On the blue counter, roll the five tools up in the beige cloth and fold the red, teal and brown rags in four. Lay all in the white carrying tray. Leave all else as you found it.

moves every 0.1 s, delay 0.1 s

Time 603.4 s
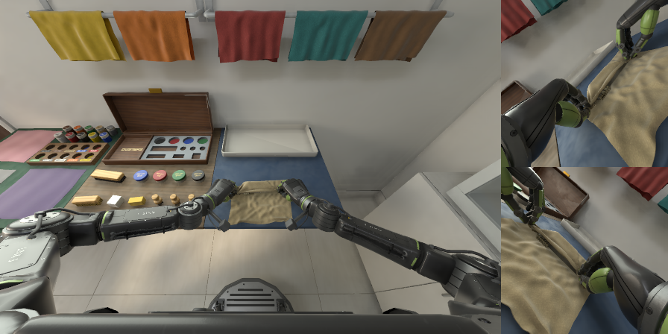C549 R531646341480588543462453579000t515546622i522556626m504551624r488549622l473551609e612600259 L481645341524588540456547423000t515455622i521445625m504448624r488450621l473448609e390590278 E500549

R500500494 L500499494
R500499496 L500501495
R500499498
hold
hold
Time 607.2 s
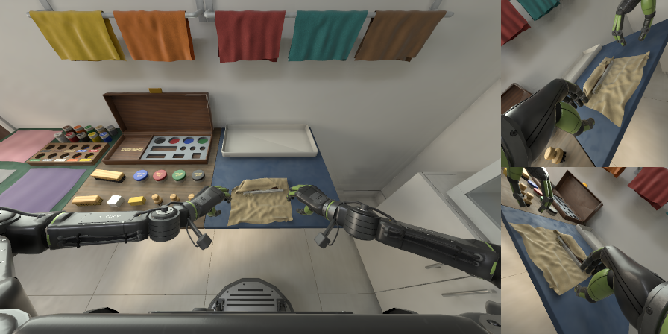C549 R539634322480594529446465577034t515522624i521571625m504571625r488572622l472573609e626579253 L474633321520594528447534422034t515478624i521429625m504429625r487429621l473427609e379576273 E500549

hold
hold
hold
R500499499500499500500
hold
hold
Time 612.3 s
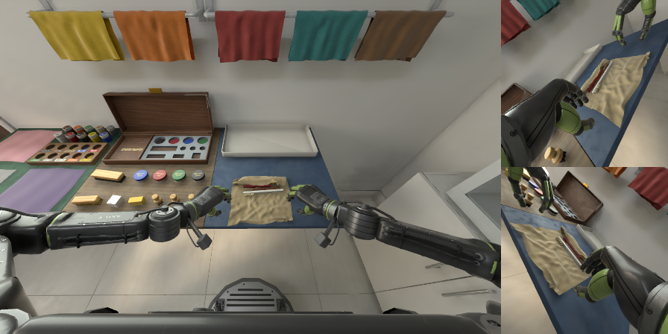C549 R539635322480594528445465576034t515522624i521571625m504571625r488572622l472573609e626578253 L474633321520594528447534422034t515478624i521429625m504429625r487429621l473427609e379576273 E500549

hold
hold
hold
hold
hold
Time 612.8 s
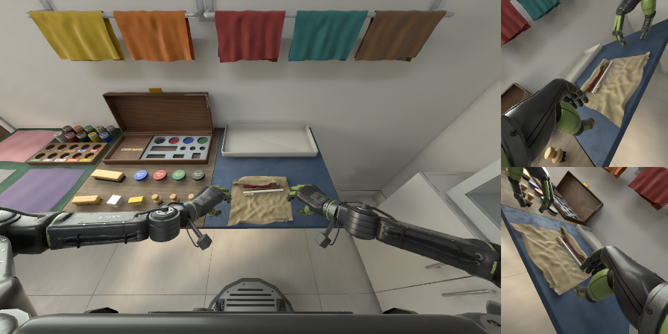C549 R539635322480594528445465576034t515522624i521571625m504571625r488572622l472573609e626578253 L474633321520594528447534422034t515478624i521429625m504429625r487429621l473427609e379576273 E500549

hold
hold
hold
hold
hold
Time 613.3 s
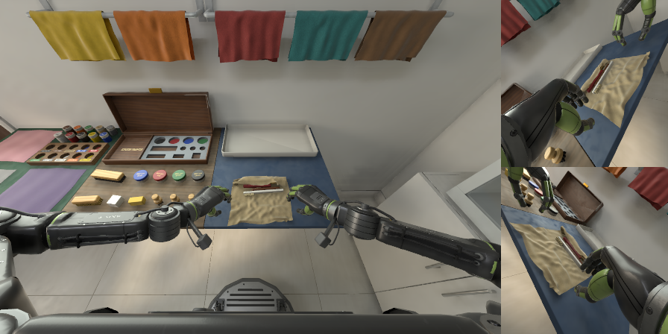C549 R539635322480594528445465576034t515522624i521571625m504571625r488572622l472573609e626578253 L474633321520594528447534422034t515478624i521429625m504429625r487429621l473427609e379576273 E500549

hold
hold
hold
hold
hold
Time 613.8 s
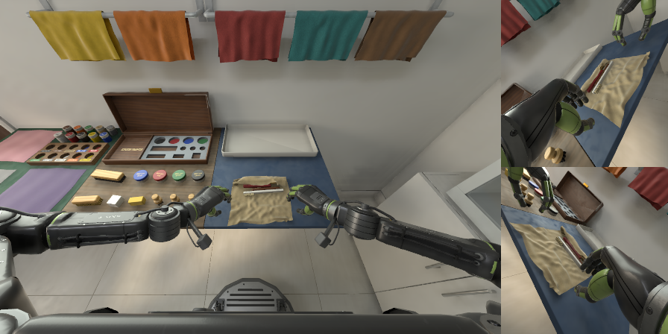C549 R539635322480594528445465576034t515522624i521571625m504571625r488572622l472573609e626578253 L474633321520594528447534422034t515478624i521429625m504429625r487429621l473427609e379576273 E500549

hold
hold
hold
hold
hold
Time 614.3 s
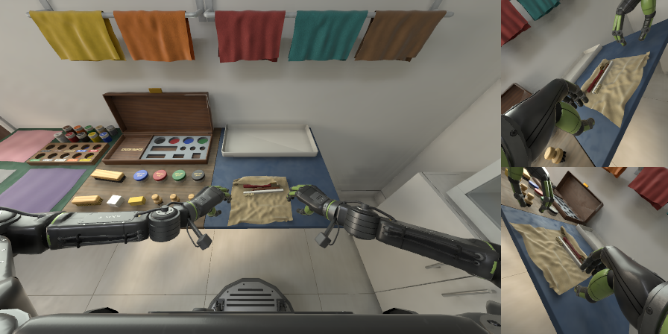C549 R539635322480594528445465576034t515522624i521571625m504571625r488572622l472573609e626578253 L474633321520594528447534422034t515478624i521429625m504429625r487429621l473427609e379576273 E500549

hold
hold
hold
hold
hold
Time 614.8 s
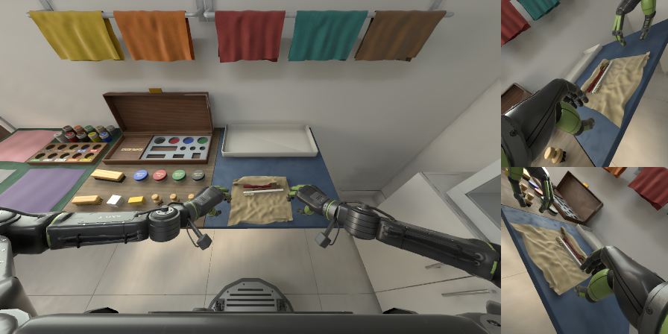C549 R539635322480594528445465576034t515522624i521571625m504571625r488572622l472573609e626578253 L474633321520594528447534422034t515478624i521429625m504429625r487429621l473427609e379576273 E500549

hold
hold
hold
hold
hold
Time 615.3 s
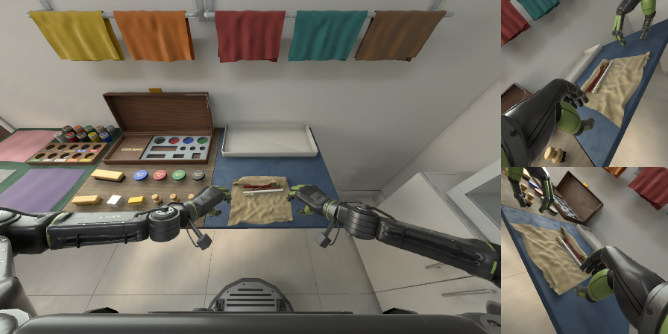C549 R539635322480594528445465576034t515522624i521571625m504571625r488572622l472573609e626578253 L474633321520594528447534422034t515478624i521429625m504429625r487429621l473427609e379576273 E500549

hold
hold
hold
hold
hold
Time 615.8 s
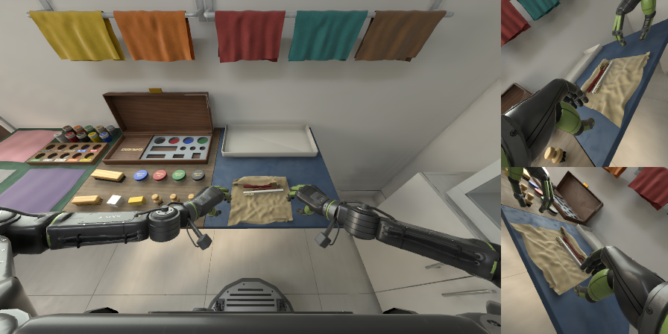C549 R539635322480594528445465576034t515522624i521571625m504571625r488572622l472573609e626578253 L474633321520594528447534422034t515478624i521429625m504429625r487429621l473427609e379576273 E500549

hold
hold
hold
hold
hold
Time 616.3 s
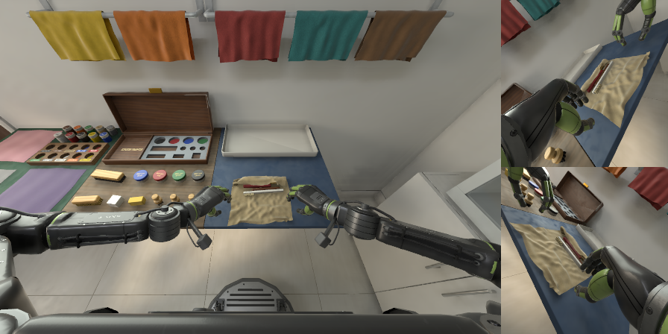C549 R539635322480594528445465576034t515522624i521571625m504571625r488572622l472573609e626578253 L474633321520594528447534422034t515478624i521429625m504429625r487429621l473427609e379576273 E500549

hold
hold
hold
hold
hold
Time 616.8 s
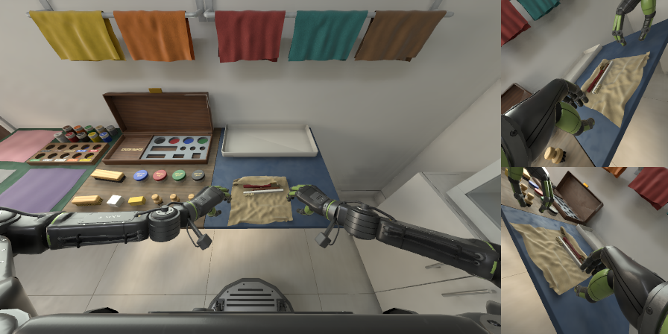C549 R539635322480594528445465576034t515522624i521571625m504571625r488572622l472573609e626578253 L474633321520594528447534422034t515478624i521429625m504429625r487429621l473427609e379576273 E500549

hold
hold
hold
hold
hold
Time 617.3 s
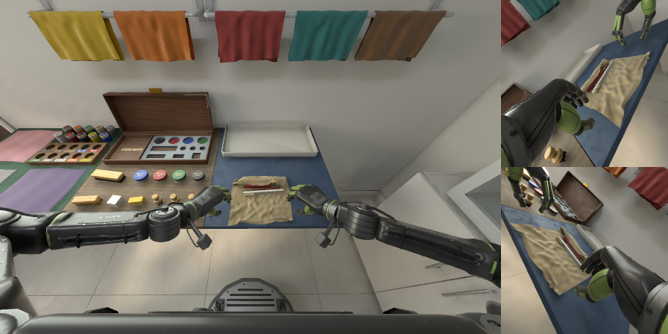C549 R539635322480594528445465576034t515522624i521571625m504571625r488572622l472573609e626578253 L474633321520594528447534422034t515478624i521429625m504429625r487429621l473427609e379576273 E500549

hold
hold
hold
hold
hold
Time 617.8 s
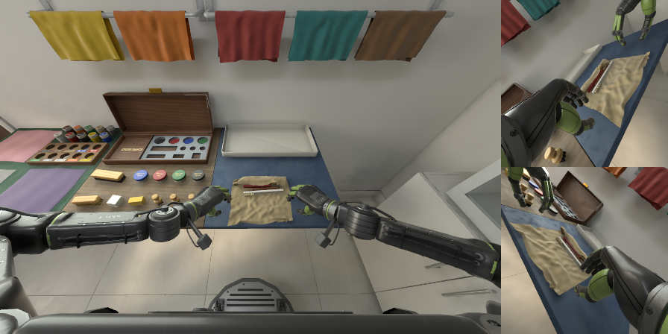C549 R539635322480594528445465576034t515522624i521571625m504571625r488572622l472573609e626578253 L474633321520594528447534422034t515478624i521429625m504429625r487429621l473427609e379576273 E500549

hold
hold
hold
hold
hold
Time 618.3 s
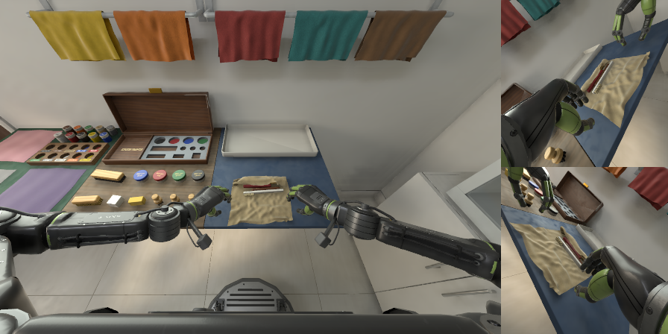C549 R539635322480594528445465576034t515522624i521571625m504571625r488572622l472573609e626578253 L474633321520594528447534422034t515478624i521429625m504429625r487429621l473427609e379576273 E500549

hold
hold
hold
hold
hold
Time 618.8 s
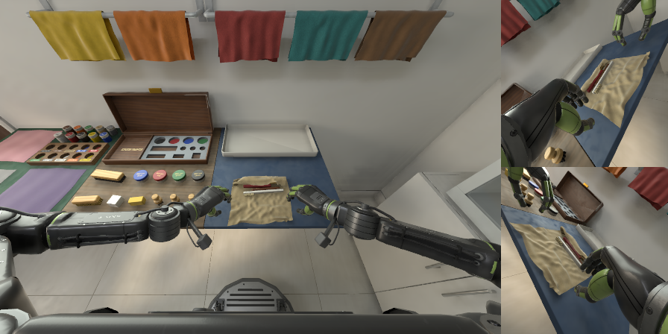C549 R539635322480594528445465576034t515522624i521571625m504571625r488572622l472573609e626578253 L474633321520594528447534422034t515478624i521429625m504429625r487429621l473427609e379576273 E500549

hold
hold
hold
hold
hold
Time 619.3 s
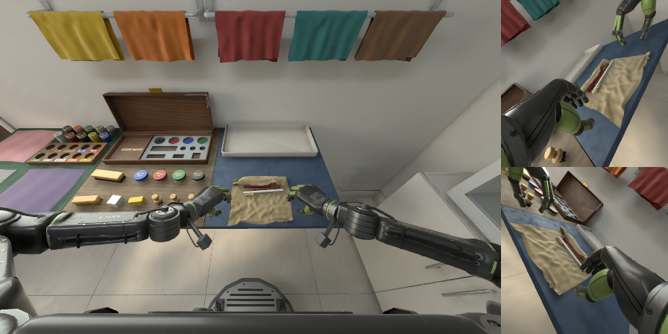C549 R539635322480594528445465576034t515522624i521571625m504571625r488572622l472573609e626578253 L474633321520594528447534422034t515478624i521429625m504429625r487429621l473427609e379576273 E500549

R500501510502503501500t500502500i500499500m500499500r500496500l500496500 L501499506500499500500t500498500r500503500l500502500
R500503521503506502500t501507499i500497499m500498499 L503499514501498500500t500493499i500502500m500501500
R500505529505508503500t500503500i500496500m500496500e490517509 L504499521501497500500t500497500i500503500m500503500l500502500
R500505533506509504500t500505499i500497500m500498500 L505499524500496500500t500495499m500501500
R500506531506509503500t500499500m500498500 L505499526500495500500t500501500i500499500
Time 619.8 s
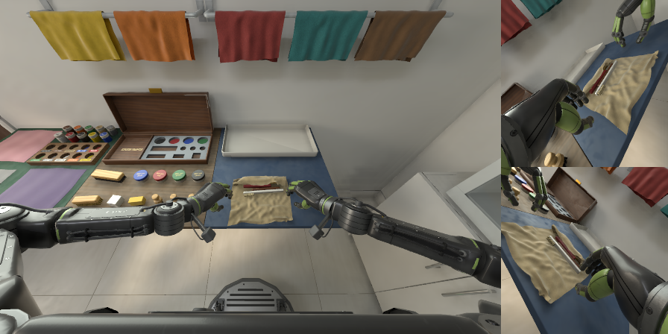C549 R539636330480592534452460578027t515527624i521569625m504569625r488568622l472570609e624583256 L475633327519594529449535421028t515473624i521430625m504430625r487431621l473428609e382577276 E500549

R500507527506510503500t500505499i500498499 L505499525501495500500t500502500i500501500m500501500
R499508522506510503500t500497501i500501500m501500500 L505499523501495500500i500501500e512501515
R498509517505509502500t500503500i500498500m500499500 L505499521501496499500t500501500i500499500m500499500l500501500e511501513
R498509515505509501500t500497501i500501501m500500501 L505500517501496499500t500495500i500501500m500501500e511503510
R497509513505508501500m499500500 L505500515501496500500t500501500i500499500m500499500
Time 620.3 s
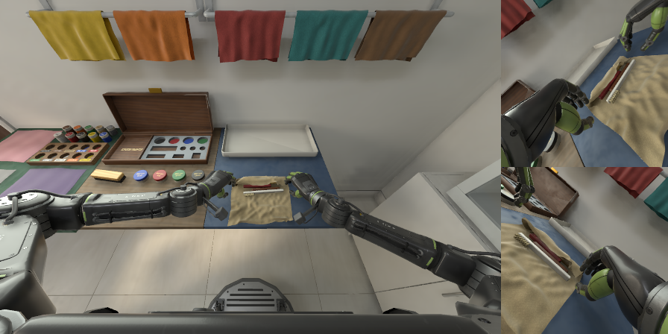C549 R539641345482587546468450581024t515528624i521567625m504567625r488568622l472570609e615596258 L478633340517594531456535417028t515474624i521431625m504431625r487431621l473429609e388578283 E500549

R497508510503506501500 L505501514501495500500t500496499i500503499m500502499
R497505506502504501500t500499500 L505502513501495500500t500502500i500501500m500501500
R495502503 L505503512501496500500
R493500501501501500500m501500500 L504503510501497500500
R490499500 L504503507501497499500
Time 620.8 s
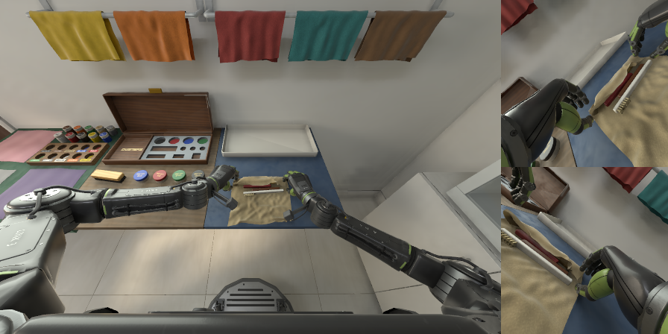C549 R537645350485584552477446581026t515526624i521567626m503567625r488568622l472570609e608605257 L481635349514593534463536414026t515473624i521432625m504432625r487431621l473430609e394581287 E500549

R489499499 L502504505
R491498500 L501505502
R495499501 L500507500
R499499503 L501509499
R503499506 L501511500
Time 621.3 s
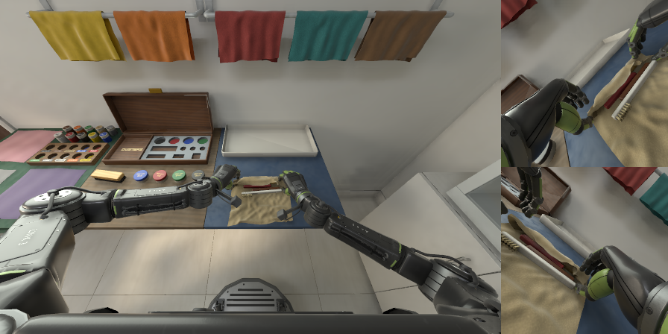C549 R533645351485584553478445581026t515526624i521567626m504567625r488568622l472570609e605607259 L482638352514593535466537414027t515474624i521432625m504432625r487431621l473430609e396584288 E500549

R503498507 L500511500e503504501
R502499507 L500510499
R500499505 L500507499
R500498503t500505500i500494500m500495500r500495500l500495500 L500504499t500497500i500504500m500505500r500505500l500505500
hold
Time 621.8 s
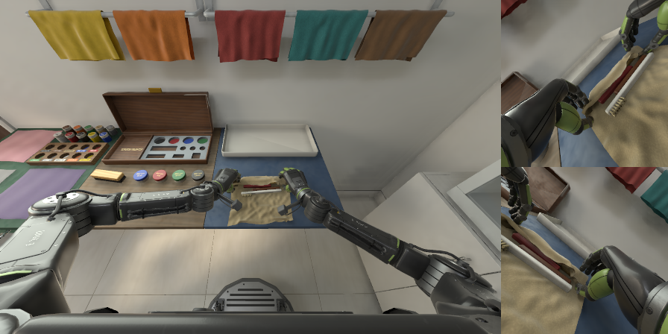C549 R534644355485584553478445581026t515526624i521567626m504567625r488568622l472570609e605607261 L482644352514593535466537414027t515474624i521432625m504432625r487431621l473430609e398587288 E500549

R501500498t500505500m500495500r500495500l500496500 Lt500497500i500504500m500505500r500505500l500505500
R501501497t500503499i500497499m500499500r500494500l501494500 Lt500497500i500503500
R501501497t501509497i500495498m500498499r500494500l501494500 Li500504500m500505500r500505500l500505500
R500500497t501514496i500492498m500497499r500495500l500495500 Lt500497500i500505500m500505500r500505500l500505500
R500500497t501514496i499492498m500496499 Lt500497500i500505500m500505500r500505500l500505500
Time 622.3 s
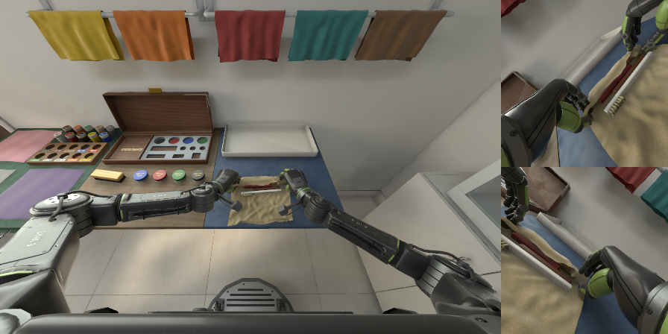C549 R534645354485584553478445581012t515534623i521560625m504562625r488559622l473561609e605607260 L482644352514593535466537414016t515469624i521438625m504439625r487438621l472437609e398587288 E500549

R501500497m500497499 Lt500497500i500505500m500505500r500505500l500505500
R501499497t501506498i500495498m500497499r500498500l500498500 Lt500497500i500505500m500505500r500505500l500505500
Rt501505498r500498500 Lt500497500i500505500m500505500r500505500l500505500
Rm500498500r500498500l500498500 Lt500496500i500505500m500505500r500505500l500505500
Rt501505498 Lt500498501i500506500m500505500r500505500l500505500
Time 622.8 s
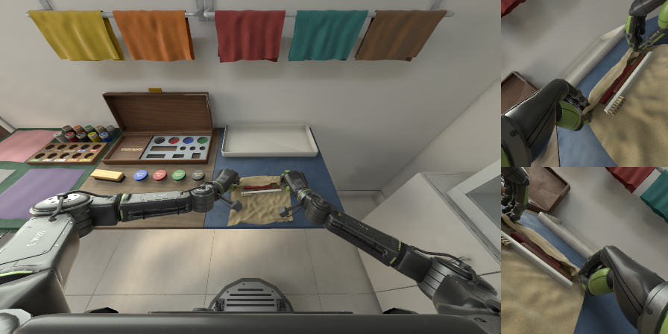C549 R535645353485584553478445581000t516545621i521554624m504557623r488555622l472557609e605607259 L482644352514593535466537414004t515465624i521446626m504447625r487447622l472445609e398587288 E500549

Ri499494498r500499500l500499500 Lt500502501i500506499m500505500r500505500l500505500
Rm500499500r500499500 Lt500496499i500504499m500502499
Rl501499500 Lt501487496i499507497m500503498
Rt501506498r500499500 Lt502481494i499509497m501504498
Rm500499500l500499500 Lt502481493i499510496
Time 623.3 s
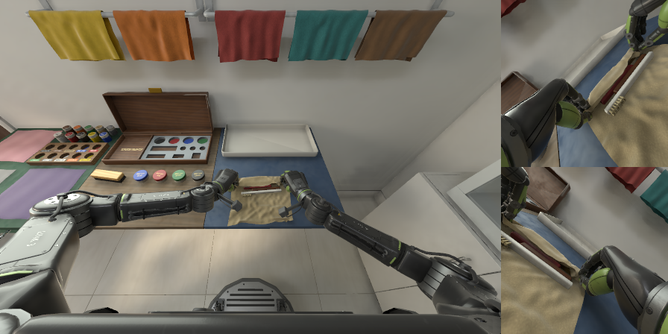C549 R535645353485584553478445581000t516545621i521554624m504555624r488553622l472556609e605607259 L482644352514593535466537414000t515463624i521451625m504453625r487453622l472451609e398587288 E500549

hold
Rt501506498i500493498l500499500 Lm500504498
Rr500499500
hold
Rt501507498m500499500l500499500
Ri499493498
Rr500499500
Rt501508497i499492497m500498499l500499500
Ri500491497r500498500
Rl500499500
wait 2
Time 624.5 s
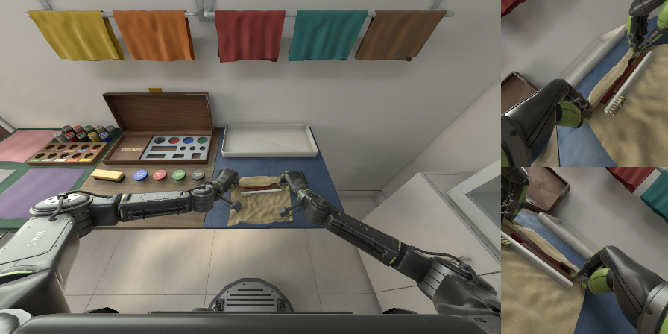C549 R535645353485584553478445581000t515545622i522553625m504553623r488550622l472552609e605607259 L482644352514593535466537414000t515461624i523450625m504453625r487453622l472452609e398587288 E500549

hold
Rt502509497
hold
Rm500498500l500499500 L500498500
R500494501i499491497 L499494502
R499489503r500499500 L499489505
R499486505t501510496i498490496m500498499l500499500e503492510 L499486506
R500485505m500497499 L500485506
R500486503i499490496 L500485505
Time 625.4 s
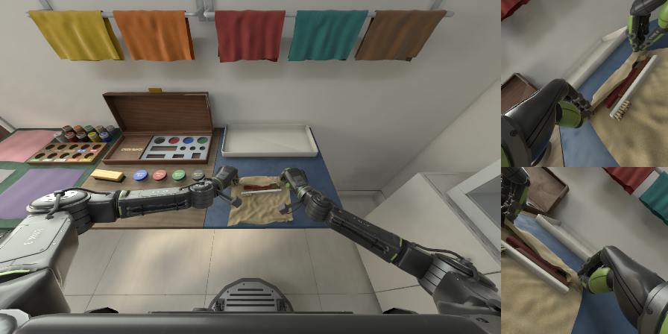C549 R534642355485584553478445581000t515546622i521553626m504553624r488549622l472551609e606605262 L482640354514593535466538414000t515461624i523450625m504453625r487453622l472452609e398585289 E500549

R500487502t502510496m500498499r500502500l501502500 L500486503
R500487501m500498499 L499487502
R500488500l500502500 L499489501
R499490500t501503499i499494498m500500501 L500491501
R499492500t500497501i499497499m500501501 L500493501
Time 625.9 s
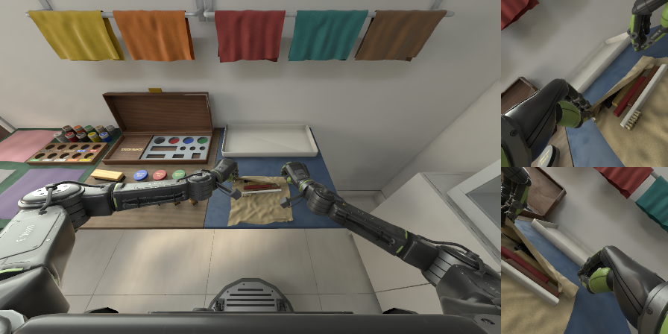C549 R535635356485584553478445581000t515546622i522553625m504552624r488551622l473553609e607602264 L482634356514593535466537414000t515461624i523450625m504453625r487453622l472452609e397581290 E500549

R500496500i499497499 L500495500
hold
hold
hold
Rt501501500i500497499
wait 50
R500500499497503499500i500498500m500501500r500501500l500501500 L500500499t502481493i497512495m500505498
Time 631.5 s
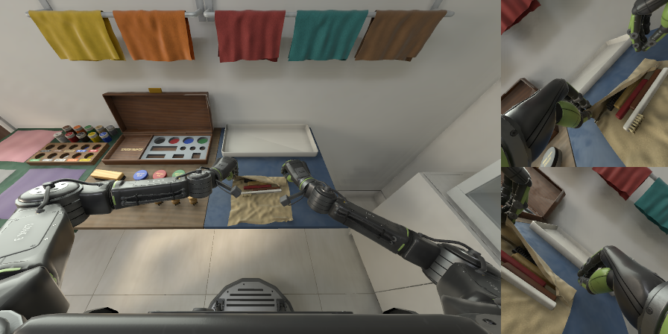C549 R534633357485584553478445581000t515542623i521552625m504553625r488551622l472553609e608601265 L482632356514593535466537414000t515461624i523450625m504453625r487453622l472452609e397580291 E500549

R499501499493507499500t500495500i500504500m500506500r499507500l499507500 Lt502480492
R499501499490509499500t500487501i500512500m500512500r500514501l500510500 L500501498t502479492
R499502498488511499500t500484501i500516500m500513500r500516500l500512500 L499502498i498513495
R499503498487512498500m500510500l500509500
R499504499486512498500r500506499l501508500e484500520 L499501499
